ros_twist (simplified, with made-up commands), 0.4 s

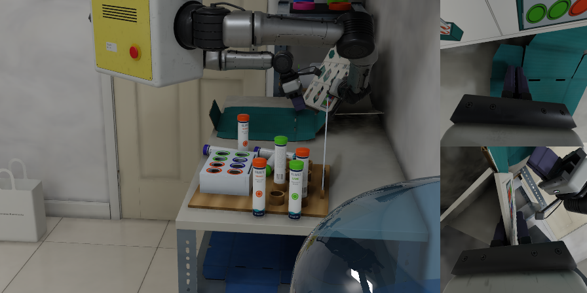R 622 -238 995, 54 78 -30, -66 62 43, 14. L 608 -99 922, 21 -32 -92, -84 -55 0, 2. Base. Camera -1097 -1389 1528, 67 66 -34, 70 -71 0

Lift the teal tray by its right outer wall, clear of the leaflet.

right_twist: {linear: {x: 0.003, y: 0.000, z: 0.005}, angular: {x: 0.00, y: 0.00, z: 0.00}}
right_gripper: {position: 0.000}
left_twist: {linear: {x: 0.010, y: 0.016, z: 0.000}, angular: {x: -0.05, y: -0.01, z: 0.15}}
left_gripper: {position: 0.000}
cmd_vel: {linear: {x: 0.000, y: 0.000}, angular: {z: 0.000}}
